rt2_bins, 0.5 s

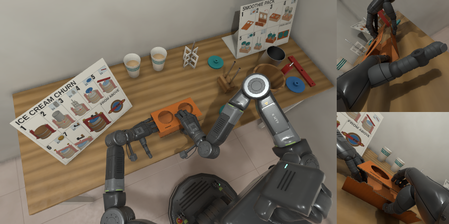R 489 -50 64, 50 -10 -86, 84 -17 51, 65, tips 16 6 124, 21 87 125, 4 85 125, -12 82 122, -27 82 111. L 547 99 -18, -1 -24 -97, 8 97 -24, 96, tips 123 -11 37, 24 -128 112, 5 -136 116, -9 -127 114, -38 -123 85. Base. Camera 286 268 949, 29 -31 -90, -62 -78 8

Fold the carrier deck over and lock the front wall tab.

0 126 129 130 127 119 128 154 128 130 128 128 125 128 128 123 128 128 125 128 128 125 128 128 128 128 128 128 128 8 128 128 128 128 127 128 128 127 127 118 123 125 128 128 128 128 128 128
